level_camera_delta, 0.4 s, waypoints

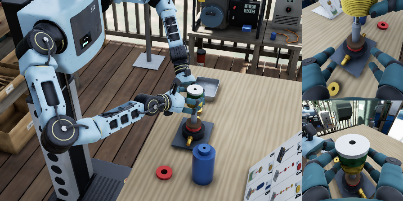R 120 828 1046, 75 37 55, 60 0 -80, 51, tips 18 -33 131, 19 34 131, -19 32 131, -19 -33 131. L 119 919 1125, 18 59 -79, -98 0 -22, 74, tips 18 45 131, 19 -45 131, -19 -45 131, -19 46 131. Base. Camera 1017, -2 62 78, 100 4 0

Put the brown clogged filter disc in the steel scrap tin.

R488444465501503500485t500508499i500487498m500489498r500511498 L491502492488501498499t500501500i500500500m500500500 B500500500
